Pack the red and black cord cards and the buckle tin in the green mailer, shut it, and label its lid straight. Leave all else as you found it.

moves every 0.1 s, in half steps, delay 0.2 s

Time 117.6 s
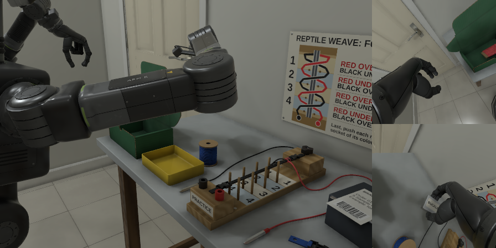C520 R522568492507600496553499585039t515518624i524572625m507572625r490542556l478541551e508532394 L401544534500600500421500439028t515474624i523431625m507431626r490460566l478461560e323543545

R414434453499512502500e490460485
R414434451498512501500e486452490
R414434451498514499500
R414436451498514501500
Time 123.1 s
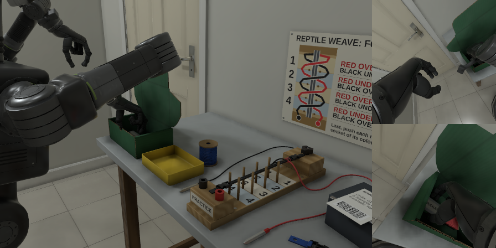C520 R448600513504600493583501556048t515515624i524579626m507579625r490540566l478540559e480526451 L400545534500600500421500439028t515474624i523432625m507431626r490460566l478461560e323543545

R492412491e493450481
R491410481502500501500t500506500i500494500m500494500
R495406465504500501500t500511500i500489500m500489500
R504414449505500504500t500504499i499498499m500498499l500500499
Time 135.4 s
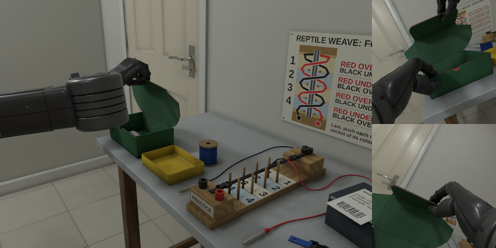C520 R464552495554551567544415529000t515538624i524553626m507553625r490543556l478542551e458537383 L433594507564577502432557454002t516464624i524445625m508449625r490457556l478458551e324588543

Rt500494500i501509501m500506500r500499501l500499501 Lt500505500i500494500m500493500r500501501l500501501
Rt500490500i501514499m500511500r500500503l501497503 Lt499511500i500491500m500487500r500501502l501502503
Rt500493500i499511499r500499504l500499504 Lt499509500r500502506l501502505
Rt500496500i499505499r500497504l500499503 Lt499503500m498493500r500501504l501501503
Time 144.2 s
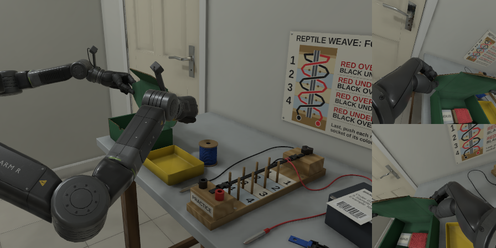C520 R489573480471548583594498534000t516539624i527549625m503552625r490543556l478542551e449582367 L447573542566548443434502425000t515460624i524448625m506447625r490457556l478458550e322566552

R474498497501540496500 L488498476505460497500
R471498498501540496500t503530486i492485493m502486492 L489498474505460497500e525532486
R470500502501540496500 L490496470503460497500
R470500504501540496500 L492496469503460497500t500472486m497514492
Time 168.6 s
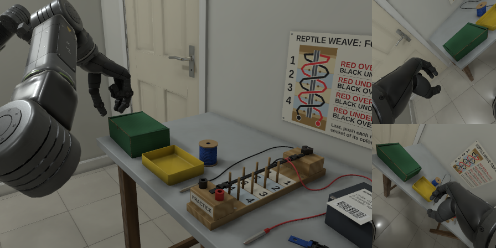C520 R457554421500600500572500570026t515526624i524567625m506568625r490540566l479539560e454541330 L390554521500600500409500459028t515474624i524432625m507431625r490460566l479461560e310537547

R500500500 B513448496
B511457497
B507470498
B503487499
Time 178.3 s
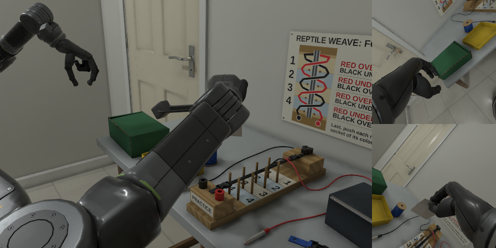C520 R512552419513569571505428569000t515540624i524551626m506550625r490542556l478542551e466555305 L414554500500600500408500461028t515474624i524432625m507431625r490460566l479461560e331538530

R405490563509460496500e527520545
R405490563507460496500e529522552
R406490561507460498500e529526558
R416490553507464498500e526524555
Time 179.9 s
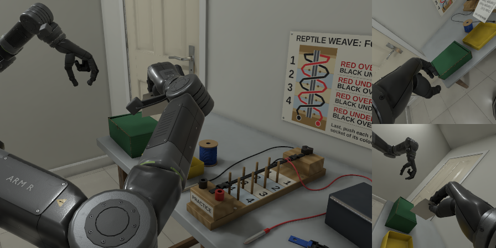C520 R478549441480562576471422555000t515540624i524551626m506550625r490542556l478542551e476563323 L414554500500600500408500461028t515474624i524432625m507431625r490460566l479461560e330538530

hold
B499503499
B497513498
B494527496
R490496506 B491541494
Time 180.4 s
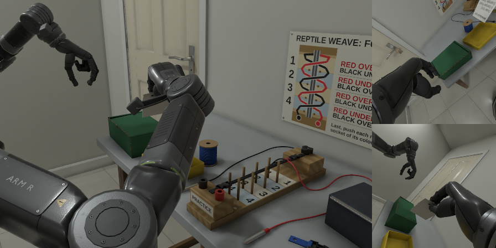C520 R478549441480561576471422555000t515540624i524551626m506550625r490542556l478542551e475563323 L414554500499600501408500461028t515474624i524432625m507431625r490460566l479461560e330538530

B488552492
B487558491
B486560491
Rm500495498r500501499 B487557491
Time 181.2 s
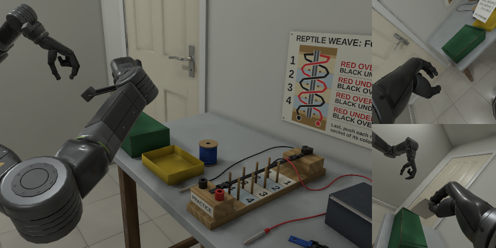C520 R451549465483562577473422557000t515540624i524550626m506551625r490543556l478542551e444564347 L389554527500600500406500465028t515474624i524432625m507431625r490460566l479461560e308538560

hold
hold
hold
hold
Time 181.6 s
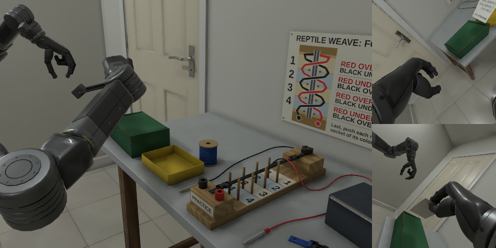C520 R446549469484562577474422557000t515540624i524550626m506551625r490543556l478542551e437564351 L385554532500600500406500466028t515474624i524432625m507431625r490460566l479461560e304537566

hold
hold
hold
hold
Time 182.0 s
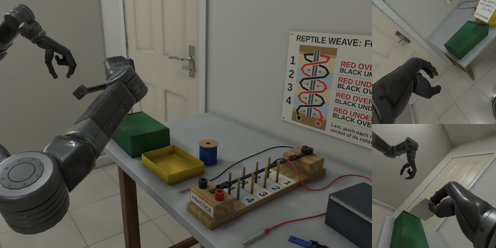C520 R446549469484562577474422557000t515540624i524550626m506551625r490543556l478542551e438563351 L385554531500600500406500466028t515474624i524432625m507431625r490460566l479461560e304538565

R502506513499496502500 L515504498500498500500t500501500i500499500m500499500
R508514531499492502500 L534512497500496500500
R517524557501488504500 L561524497500494500500
R523532573500484506500m499493496e523540596 L580530496501494498500t500501500
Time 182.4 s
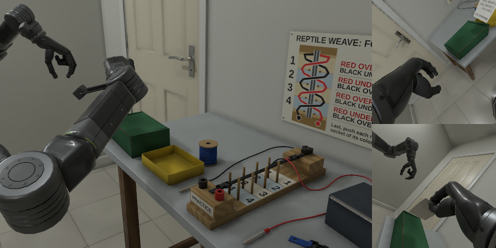C520 R447549470483562577474422557000t515540624i524550626m506551625r490543556l478542551e438564352 L386554531500600501406500465028t515474624i524431625m507431625r490460566l479461560e304538565

R524538584500482508500 L591534495501492498500
R525538586500482508500 L591534493501492498500
R524536584500482506500 L591536493501490498500
R522534577500484506500 L593536493501490496500
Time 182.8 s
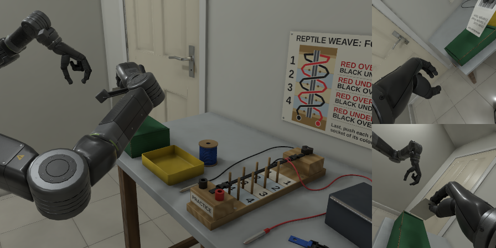C520 R451556483472561575471421554000t515540624i524550626m506550625r490543556l478542551e443571370 L401560531500600500408500461030t515475624i524431625m507430625r490460566l479461560e318538565

R516526561501488504500e495512596 L593534493501490496500e578508481
R511518543499492504500e492508573 L593534493501492496500e577506476
R505508520499496502500 L590532492501492496500
L585532493501492498500
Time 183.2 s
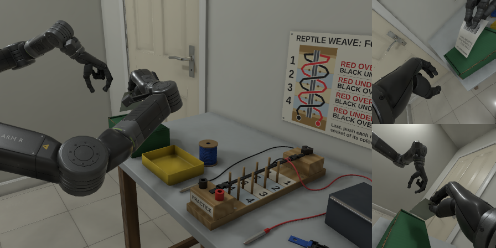C520 R455563499461559571469419550000t515540624i524550626m506550625r490543556l478542551e444574392 L420568530500600500411500455030t515476624i524431625m507430625r490460566l479461560e335541562

L568524494501494498500
R499498498 L547516497502496499500
L523506498
L506500500501498498500
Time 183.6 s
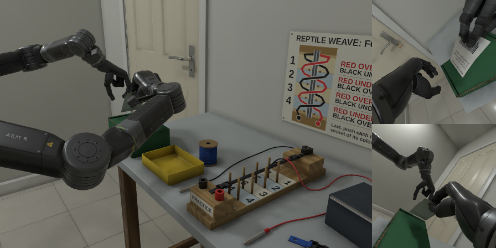C520 R456564502459559570469419550000t515540624i524550626m506550625r490543556l478542551e443574397 L437575528501600500413501451030t515476624i524431625m507430625r490460566l479461560e348543557

hold
hold
hold
hold
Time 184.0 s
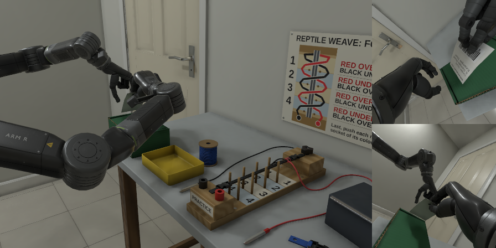C520 R456564502459559570469419550000t515540624i524550626m506550625r490543556l478542551e443574397 L440576528501600501414502450030t515476624i524431625m507430625r490460566l479461560e351543555

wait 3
R497512497502500501500 L498496499
R495524495502502501500
R495530495502502501500
R497524495 L501500496
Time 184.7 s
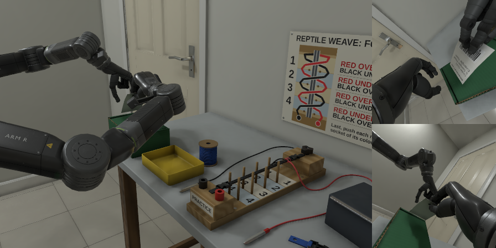C520 R456567501459558570470419549000t515540624i524550626m506550625r490543556l478542551e442576396 L440576529501600501414502450030t515476624i524431625m507430625r490460566l479461560e351543556

R500522492 L507506481
R503520488 L516514465
R509522482 L526520451
R510526478 L531524442501500498500e546506469
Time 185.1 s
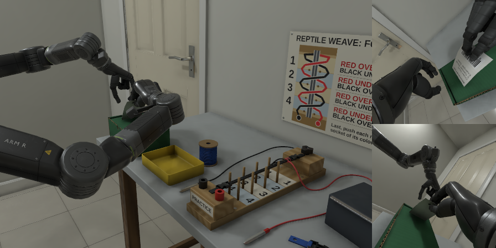C520 R456571500460558571470418549000t515540624i524550626m506550625r490543556l478542551e441579395 L441577526501600501414502450030t515476624i524431625m507430625r490460566l479461560e352543555

R510528478 L531528442e544506469
R507528481 L527526449
R506528485 L516526465
R505524489 L507524481
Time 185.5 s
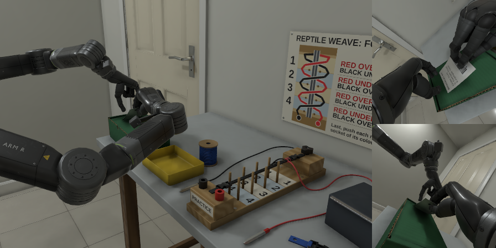C520 R458577496460558571470418549000t515540624i524550626m506550625r490543556l478542551e441581393 L448582516502600501414502450030t515476624i524431625m507430625r490460566l479461560e360545550

R502516494 L503524490
Rt501510496i499495498m500496498 L502522492
Rt500503499i500498499m500498499
Rt500499500i500501500m500501500 L499506498
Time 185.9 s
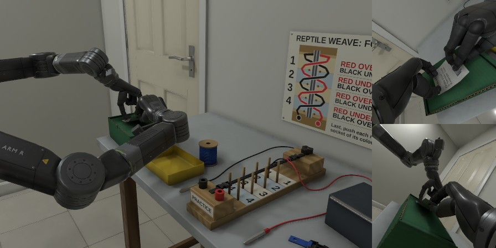C520 R459582495459558571470418549000t515540624i524550626m506550625r490543556l478542551e440583392 L450587512502600501414502450030t515476624i524431625m507430625r490460566l479461560e364547547

Rt500499500i500502500m500501500
Rt500498500i500502500m500502500
Rt500498500i500503500m500503500
Rt500494500i499507500m500507500r500499501l500499501
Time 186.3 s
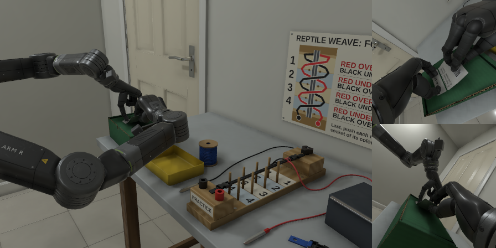C520 R459582495460558571470418549000t515538624i524552625m506552625r490543556l478542551e440583393 L450588511503600501414503450030t514476624i524431625m507431625r490460566l479461560e364548546

Rt500491500i500509500m500508500r500499502l501498503 Li500500501
Rt500491500i500507500r500498506l501498505 Lt502499501
Rr500499504 Lm499500501
Rt500497500 Lt502499500
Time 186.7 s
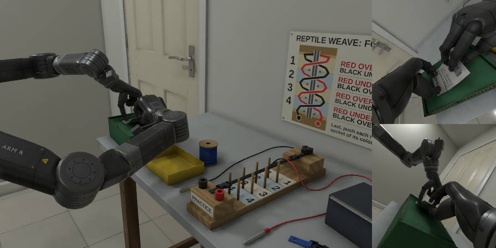C520 R459582495459558571470418549015t515529624i524560625m506560625r490542559l479540554e440583393 L450588511503600501414503450030t515476624i523432625m507431625r490460566l479461560e364548546

Rr500498503l500500502 Li501499500
Rr500498503 Lm501500500
Rt500501500r500499503l500500502 L496506499i501498500
Rl500500502
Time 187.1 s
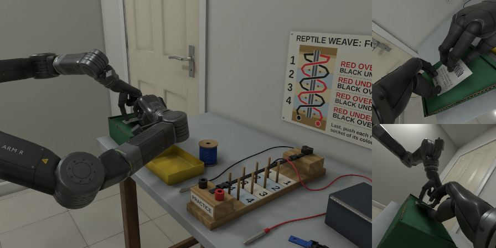C520 R459582495459558571470418549019t515527624i524561625m506561625r490540562l479539557e440583393 L450588511503600501414503450029t516475625i524432626m506431625r490460566l479461560e364548546

Rt500502500r500500502
Rt500502500r500501501 Lt499500500
R503498490t500502500r500501501 Li500498500
R511496474t500502500e504494485 L496504499m500499500
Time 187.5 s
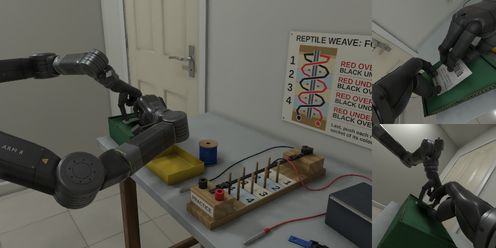C520 R459582495460558571470418549018t515528624i524561625m506561625r490539565l478539559e440583393 L450588511503600501414503450029t516475624i524431625m507431625r490460566l479461560e364548546

R522492458t500494500i500507500m501508500e507490475
R528488446t500486500i500513500m501514500e503496474 L496502501t499501500
R527478435t501479499i500517500m500517500e500500471 L497496503
R524464424t501476498i500517500m500516500e502494457 L497486503
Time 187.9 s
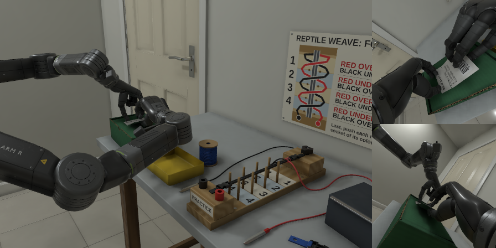C520 R462581490460558571470418549024t515526625i524565625m506565625r490540566l478539559e440582390 L450588511503600501414503450030t516475624i524430625m507430625r490460566l479461560e364548546

R520448416500500500500t501480497i500511500e505482447 L506478485i500500501
R519442410t500486498e506476441 L523478457i500501500m499500500
R519442410t500494499m500502500e505474447 L537484429
R519446412t501500500e501482459 L543496421
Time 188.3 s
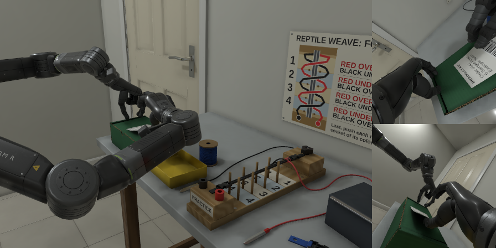C520 R467574474460557571470418549069t516499623i524584625m506583625r490540566l478539559e441581381 L451585509502600501414502450031t515476624i524429626m507430625r490460566l479461560e365547546

R517450424t500504501e500488471 L534504439
R510462443t500506501 L517514469
R505476468t499507501 L501520496
R499486489t500506501 L497518503
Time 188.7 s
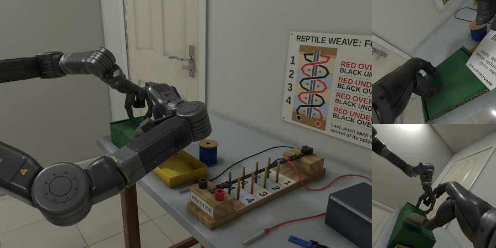C520 R471564457460557572470418549070t516499623i524584625m506584625r490540566l478539559e441577371 L459585496502600501414502450030t515476624i524431625m506430625r490460566l479461560e375546535

Rt499505500 L496512501
Rt499504500 L496504499
L496496499
L498486499m501500500
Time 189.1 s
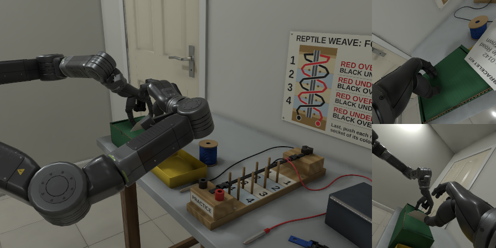C520 R472562455460557571470418549063t515506624i524584625m506584625r490540566l478539559e441576370 L459588496503600501414503450030t515476624i524431625m506430625r490460566l479461560e376548534

Rt500501501 L487480515
L470480546e469488535
L466492555
L478506535500500500500
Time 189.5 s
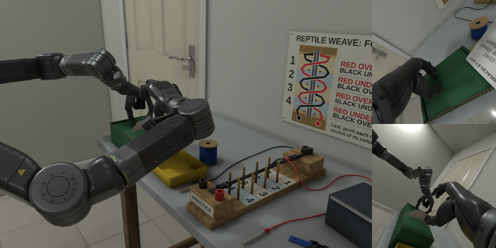C520 R472562455459557571470418549061t515508624i524584625m506584625r490540566l478539559e441576370 L458586497502600501414502450030t515476624i524431625m507430625r490460566l479461560e375547535

L491520508
Rt500499500 L498520499
L498512499
L498504501m499500500
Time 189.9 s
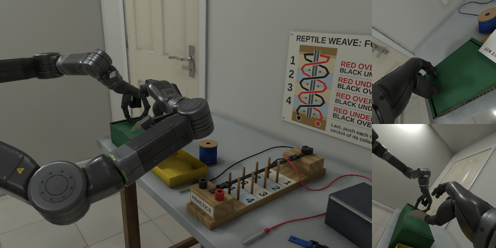C520 R472562455460557571470418549061t515508625i524584625m506584625r490540566l478539559e441576370 L455587503502600501414502450030t515476624i524431625m507430625r490460566l479461560e370547541

L498496501
L498486501
L489480516
R496496499 L471480544
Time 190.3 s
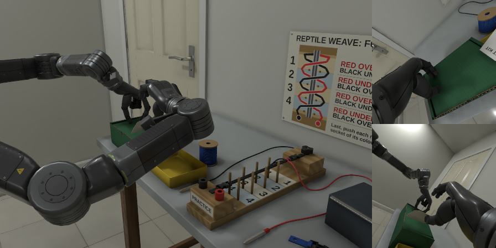C520 R472562455460557571470418549062t515508625i524584625m506584625r490540566l478539559e441576370 L455587504502600501414502450030t515476624i524431625m506430625r490460566l479461560e370548541

L464492552
Rt501499500 L476506535
L493516510
L500520500
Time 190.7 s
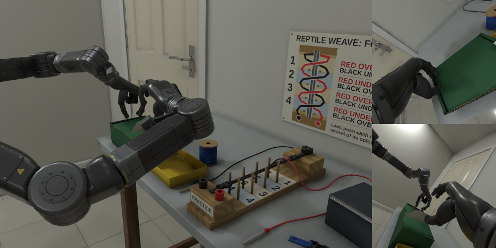C520 R471562455460557571470418549062t515507625i524584625m506584625r490540566l478539559e441576370 L450586511502600501414503450030t515476624i524431625m506430625r490460566l479461560e364548546

L501514498
L496504499e502496499
L496492499m501499501
Rt499500500 L496474499
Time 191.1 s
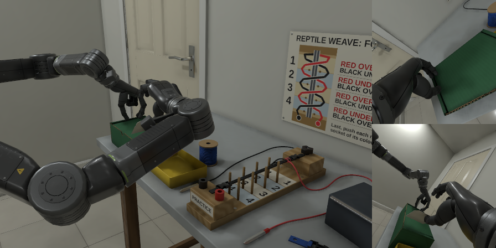C520 R472562454460557571470418549062t516507625i524584625m506584625r490540566l478539559e441576370 L450588511503600502414503450030t515476624i524431625m506431624r490460566l479461560e364549546

L491452502t500506500i500494500m501493501
L479436507t500512500i500488500m500488500
L461432514t500514500i500486500m500487500
L437432524
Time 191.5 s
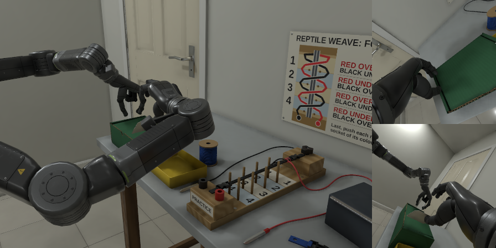C520 R472562455460557571470418549062t515507625i524584625m506584625r490540566l478539559e441576370 L449580512502600501414502450042t515481624i524425625m507424626r490460566l479461560e363544547

L423436530e443468538
L418438531
L428446525
Rt500500499 L445458520
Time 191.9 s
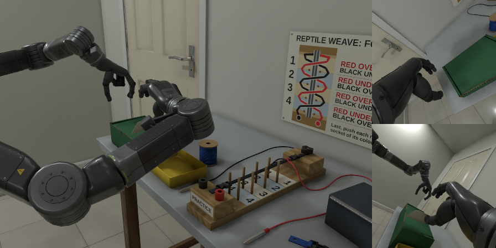C520 R472562455460557571470418549062t515507625i524584625m506584625r490540566l478539559e441576369 L437569516503600501414503450060t515490624i524416625m507416625r490460566l479461560e356540552

L465472513
L484488506
hold
hold
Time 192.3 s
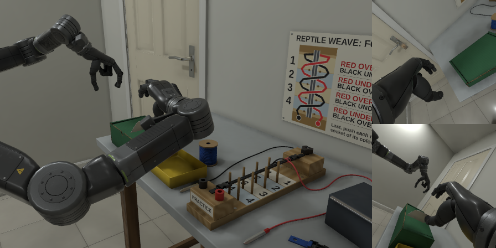C520 R472562455460557571470418549062t515507624i524584625m506584625r490540566l478539559e441576370 L428562520502600501414503450060t515491624i524416625m507416625r490460566l479461560e348536557

Rt500500501
hold
R496496501
hold
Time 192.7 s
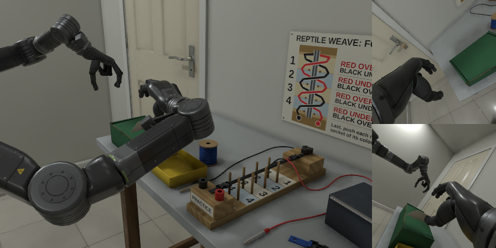C520 R472562455460557571470418549063t515507624i524584625m506584625r490540566l478539559e441576370 L428562520502600501414502450060t515491624i524416625m507416625r490460566l479461560e347536557

hold
hold
hold
Rt500501500 L509506490t500498500i500501500m500501500
